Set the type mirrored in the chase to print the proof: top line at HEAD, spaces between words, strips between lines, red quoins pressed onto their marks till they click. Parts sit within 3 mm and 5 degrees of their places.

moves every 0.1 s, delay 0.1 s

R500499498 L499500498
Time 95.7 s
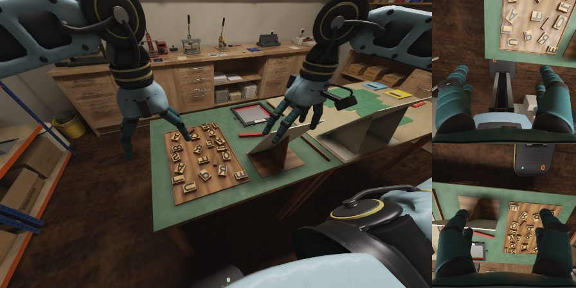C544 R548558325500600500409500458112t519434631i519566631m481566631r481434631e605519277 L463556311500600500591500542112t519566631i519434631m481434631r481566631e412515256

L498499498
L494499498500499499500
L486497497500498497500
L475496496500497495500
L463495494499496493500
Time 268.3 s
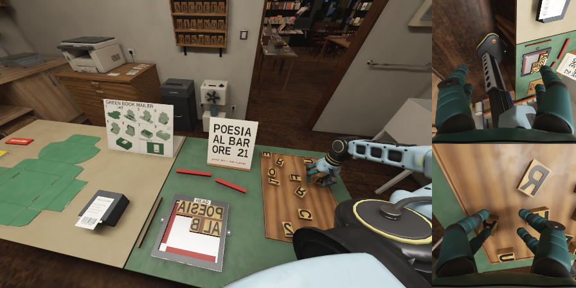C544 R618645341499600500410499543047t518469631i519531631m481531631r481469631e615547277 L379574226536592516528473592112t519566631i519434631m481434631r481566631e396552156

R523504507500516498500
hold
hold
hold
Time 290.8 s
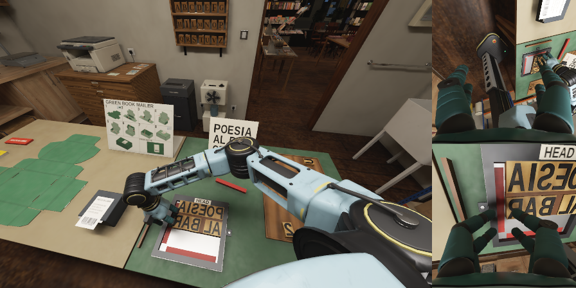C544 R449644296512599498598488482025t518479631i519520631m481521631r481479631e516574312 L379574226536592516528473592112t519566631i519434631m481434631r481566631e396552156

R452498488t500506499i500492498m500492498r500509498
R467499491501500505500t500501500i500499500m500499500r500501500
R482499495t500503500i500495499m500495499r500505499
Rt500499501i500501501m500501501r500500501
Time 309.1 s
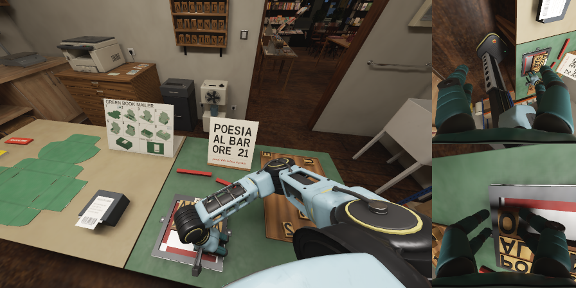C544 R497652276530595495406530517046t518469631i519532631m481532631r481469631e550594311 L379574226536592516528473592112t519566631i519434631m481434631r481566631e396552156

R499481502502500510500i500499500m500499500r500501500
R505479507503501512500t500504500i500494499m500494499r500506499
R514483515503503512500t500500501i500499500m500499500r500501500
R529488532503507512500t500504500i500494499m500494499r500506499
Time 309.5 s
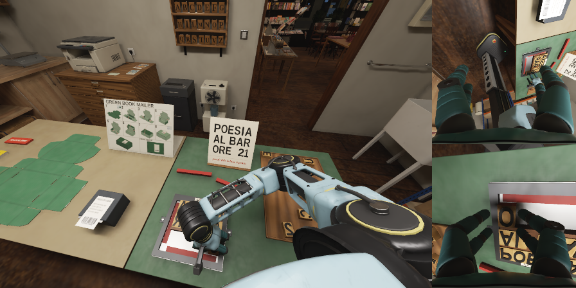C544 R496646278520598497404520518042t518471631i519529631m481529631r481471631e553592313 L379574226536592516528473592112t519566631i519434631m481434631r481566631e396552156

R543491547503510514500t500499500i500501500m500501500r500498500
R555493556503513514500
R562496557503514511500
R566498552503514507500
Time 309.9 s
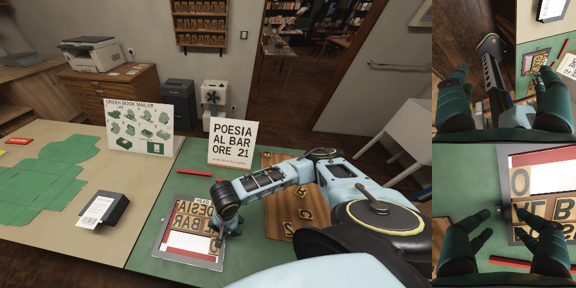C544 R509644292504600498404505529042t518471631i519529631m481529631r481471631e577582312 L379574226536592516528473592112t519566631i519434631m481434631r481566631e396552156

R570499547502514503500
R573500542501514501500
R575499538501514500500
R577500534500514499500
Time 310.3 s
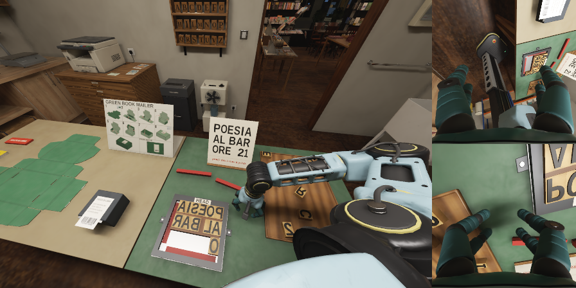C544 R532643308499600500410500544043t518470631i519529631m481529631r481470631e601565299 L379574226536592516528473592112t519566631i519434631m481434631r481566631e396552156

R579500531500514499500
R580499528500514499500
R580499527501514499500e516469461
R581501524501514499500
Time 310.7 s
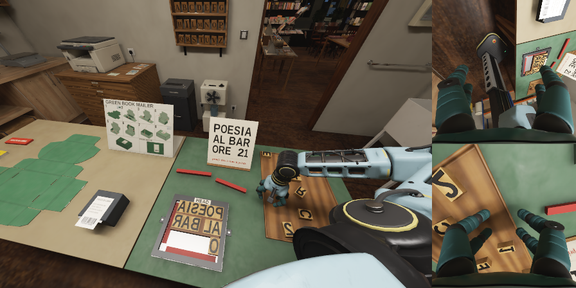C544 R557643319500600499418500558043t518470631i519529631m481529631r481470631e612550285 L379574226536592516528473592112t519566631i519434631m481434631r481566631e396552156

R580503523501514500500
R579506521500513500500
R573507519500512500500
R558507514500510499500
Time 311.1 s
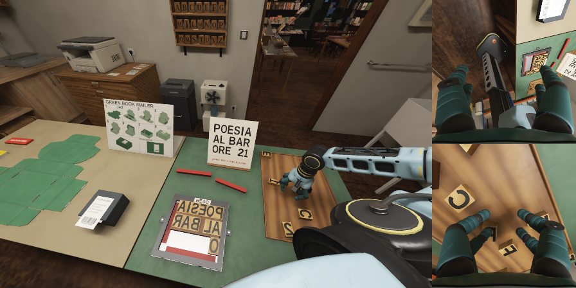C544 R584645327499600500428500570043t518470631i519529631m481529631r481470631e615543275 L379574226536592516528473592112t519566631i519434631m481434631r481566631e396552157

R541505510501507499500
R522503505
R510501502
hold
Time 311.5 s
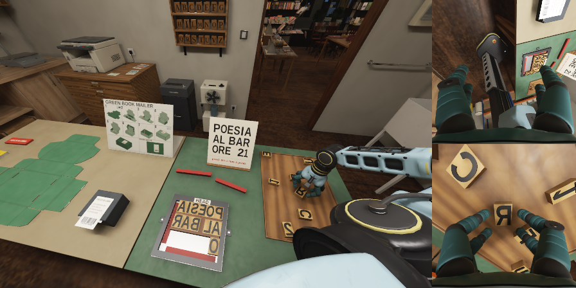C544 R597646330499600500434499575043t518470631i519529631m481529631r481470631e615542274 L379574226536592516528473592112t519566631i519434631m481434631r481566631e395552156

hold
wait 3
R499500499
hold
hold
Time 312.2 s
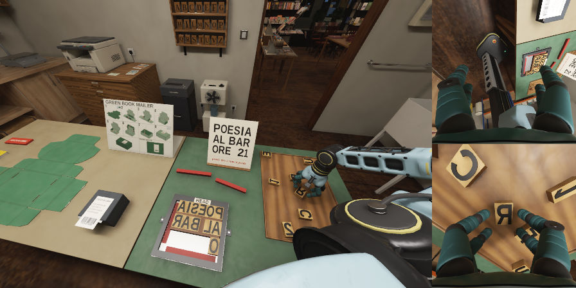C544 R597646330500600500434500575043t518470631i519529631m481529631r481470631e615542274 L379574226536592516528473592112t519566631i519434631m481434631r481566631e396552156

hold
R500507500
R500515500
R500519499
R500518499t500505500i500496500m500496500r500504500
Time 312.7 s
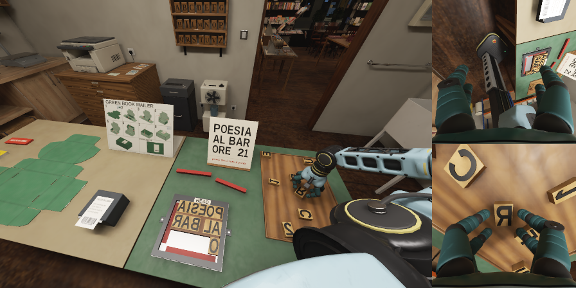C544 R597648330500600501434500575043t518470631i519529631m481529631r481470631e615543275 L379574226536592516528473592112t519566631i519434631m481434631r481566631e396552156

R501513499
R500509499t500505500m500496500r500504500
R500505500t500505500i500496500m500496500r500504500
R500502500t500505500i500496500m500496500r500504500
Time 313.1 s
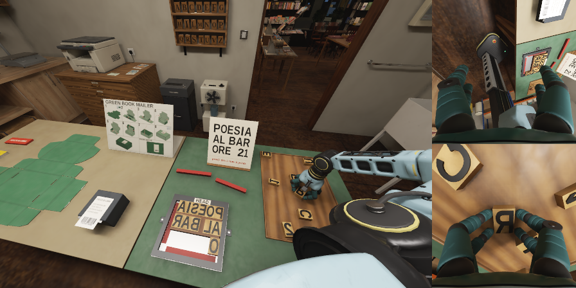C544 R597654330500600500434500575035t518475631i519526631m481526631r481473631e614545278 L379574226536592516528473592112t519566631i519434631m481434631r481566631e396552156

Rt500499500i500501500m500499500r500504500
Rt500502499i500497499m500497499
Rt500506498i500491498m500491498r500508498
Rt500511497i500485496m500485496r500513496
R500497500i500485496r500514496
R500491499
